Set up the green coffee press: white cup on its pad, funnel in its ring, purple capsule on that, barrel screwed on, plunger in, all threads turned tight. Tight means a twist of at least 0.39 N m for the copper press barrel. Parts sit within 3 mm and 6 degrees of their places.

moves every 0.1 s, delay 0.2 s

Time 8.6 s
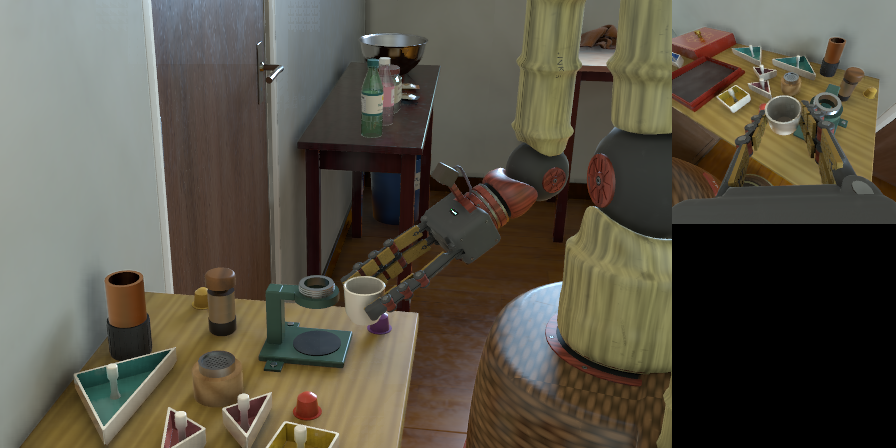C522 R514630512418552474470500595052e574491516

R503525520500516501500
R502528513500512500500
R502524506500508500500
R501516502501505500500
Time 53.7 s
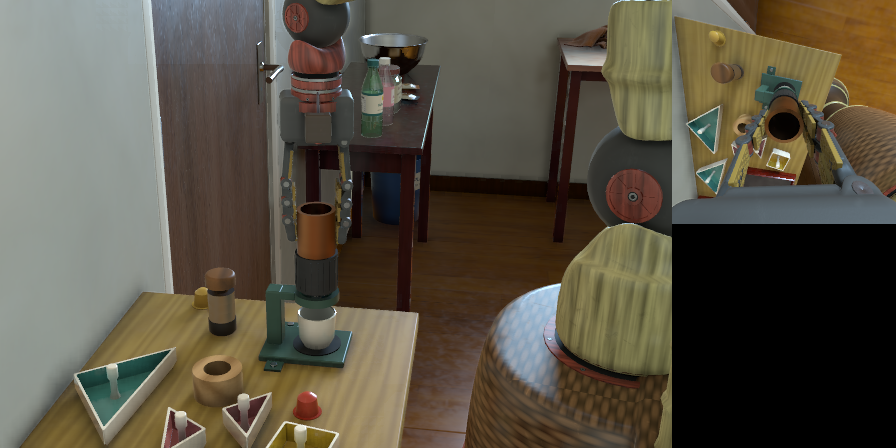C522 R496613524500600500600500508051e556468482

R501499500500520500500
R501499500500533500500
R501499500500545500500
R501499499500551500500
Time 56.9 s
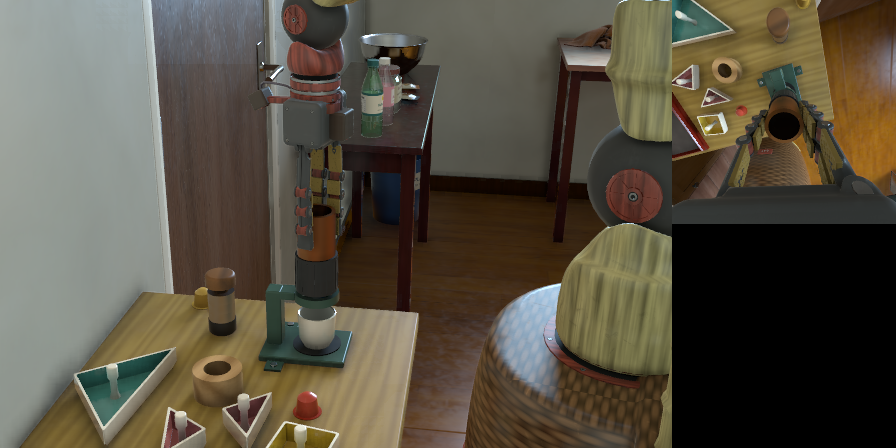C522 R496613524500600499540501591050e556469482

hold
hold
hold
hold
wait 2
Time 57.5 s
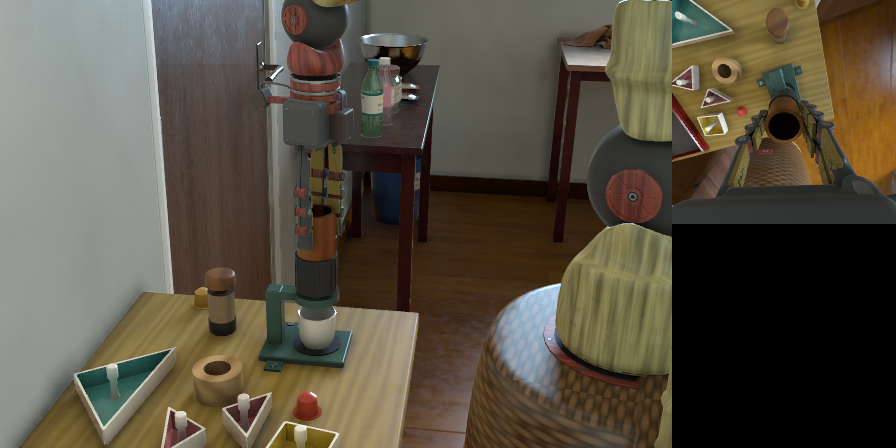C522 R496613524500600500540500591057e556469482

R501498499500492500500
R501499499500480500500
R501499500500467500500
R501499500500456500500
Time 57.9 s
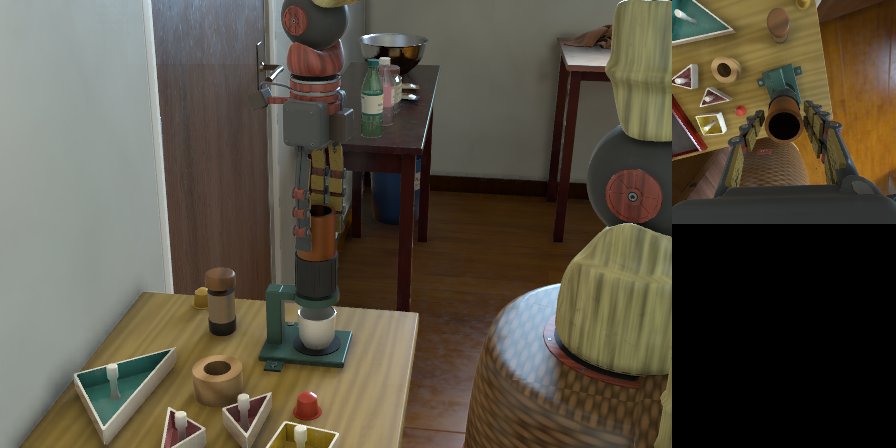C522 R496613524500600500536500593065e556469482

R501498499500449500500
R501498499500447500500
R502499499500447500500
R502499499500447500500
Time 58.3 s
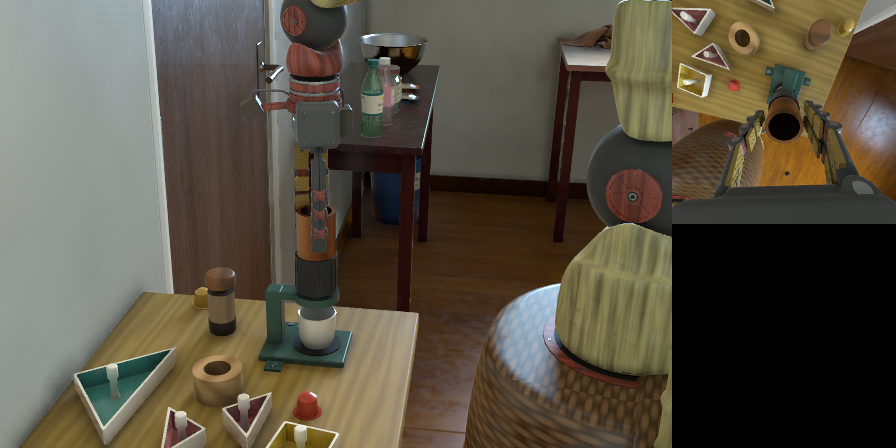C522 R496613524500600500466500594064e556469481

R502499500500447500500
R501498500500447500500
R502499500500447500500
R502499500500447500500
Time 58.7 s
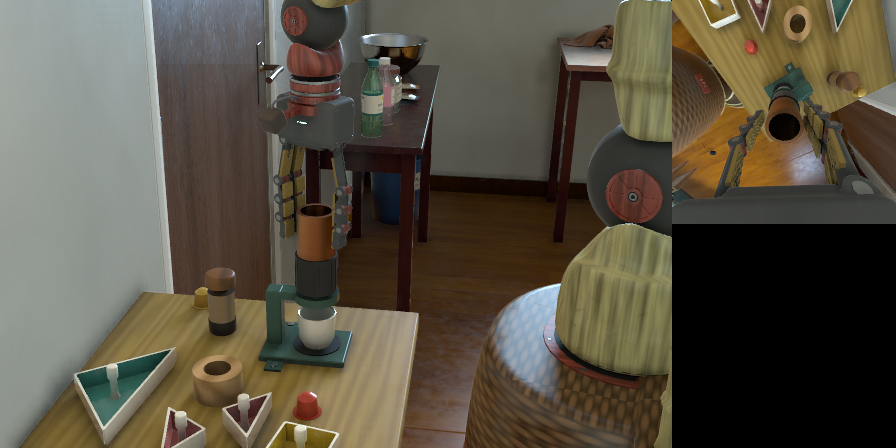C522 R496613524500600500409500542064e557469481

R502499500500447500500
R501498500500447500500
R501498501501447500500
R501498501501447500500
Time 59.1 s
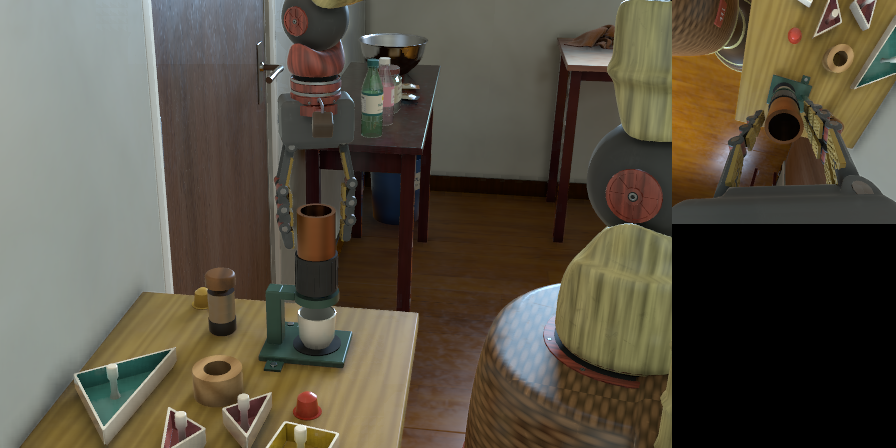C522 R496613524500600500407500464064e557469481

R501499500500447500500
R501499500500447500500
R501499500500448500500
R501498500500448500500
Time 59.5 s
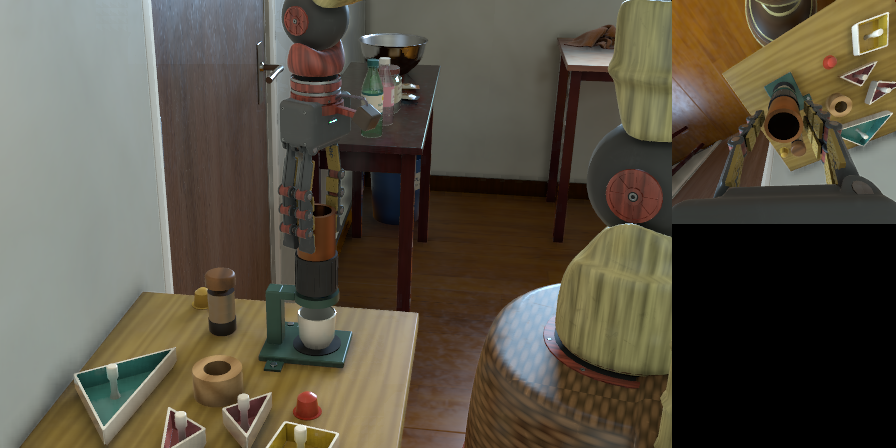C522 R496613524500600500460500408064e557469481

R501498500500447500500
R501499500500447500500
R501499500501447500500
R501499501501447500500
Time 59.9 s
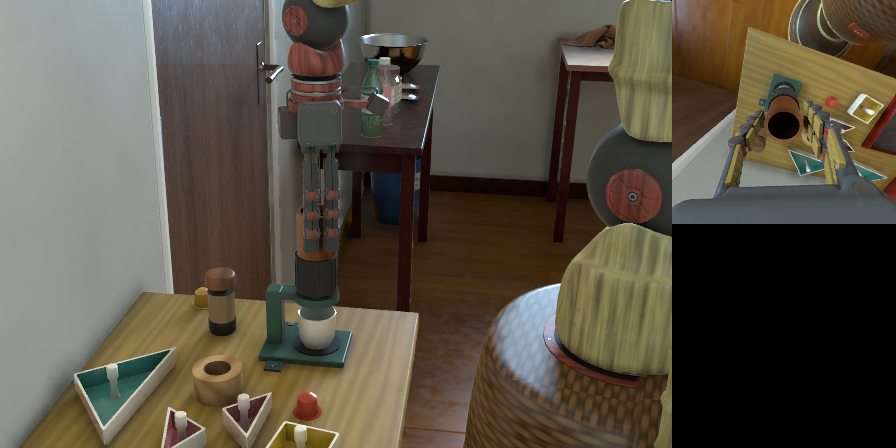C522 R496613524500600500537500407064e557469481

R501498500500447500500
R501498500500447500500
R500498500500453500500
R500499500500463500500
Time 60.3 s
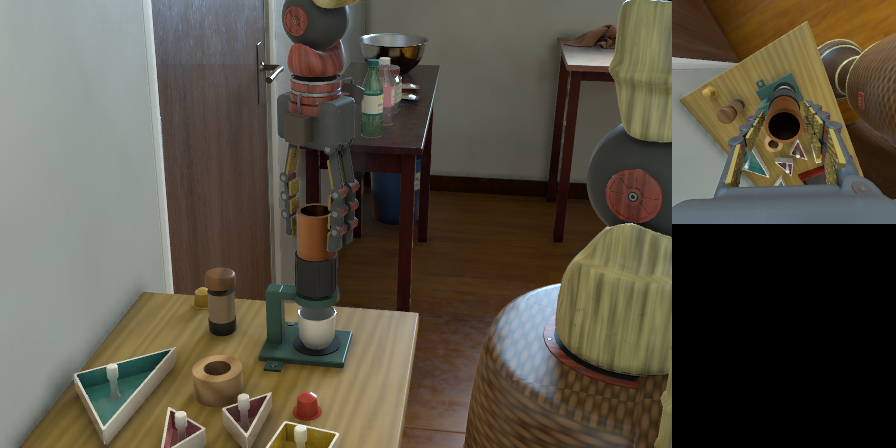C522 R496613524500600500592500461064e557469481

R501499500500477500500
R501499500500490500500
hold
R501498499
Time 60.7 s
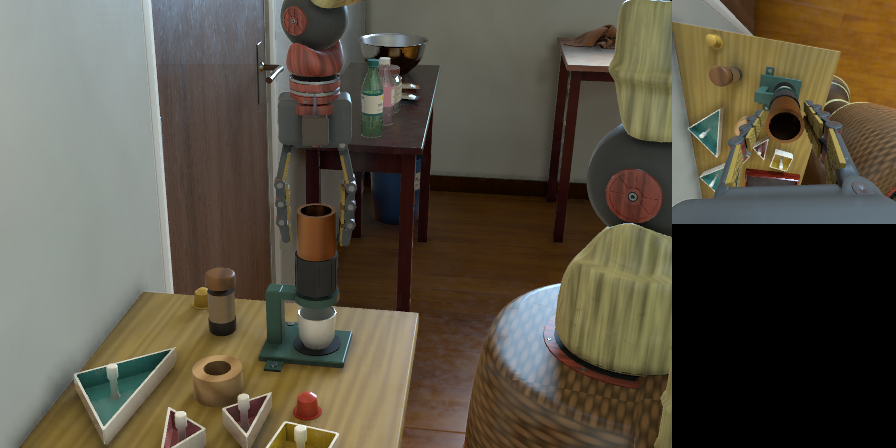C522 R496613524500600500600500508065e557470481

hold
hold
R501499500500500500474
hold
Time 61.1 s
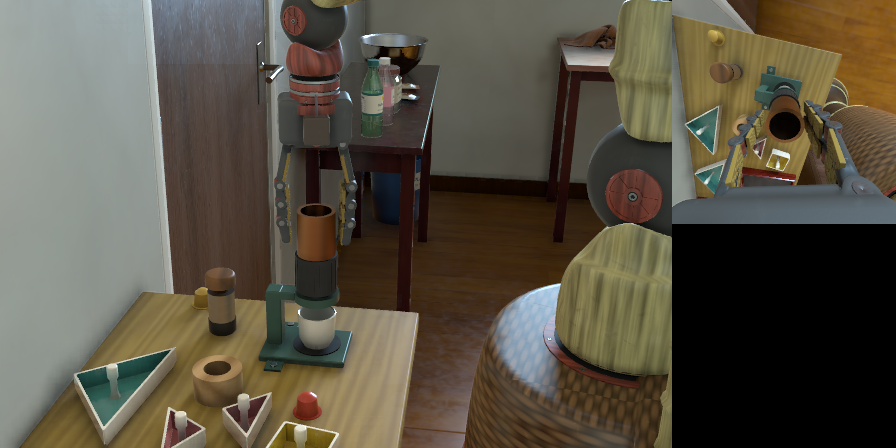C522 R496613524500600500600500508064e557470481

hold
hold
hold
hold
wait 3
